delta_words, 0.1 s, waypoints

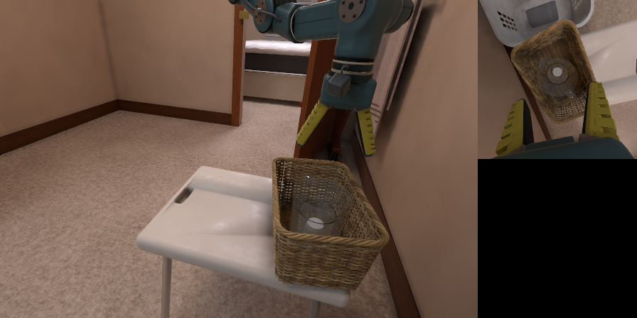R 188 195 432, 0 100 0, -96 0 28, 92. Base. Camera 871, 2 46 89, 100 -4 0

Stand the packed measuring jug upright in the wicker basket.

done
